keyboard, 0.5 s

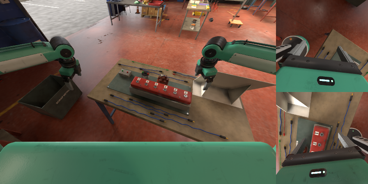R 382 403 392, 26 97 0, 1 -1 -100, 110. L -382 406 395, -26 97 0, 1 1 100, 110. Base. Head 0 53. Camera 709, 0 80 60, 100 0 0

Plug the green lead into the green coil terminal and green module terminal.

B 134 39 -7.5
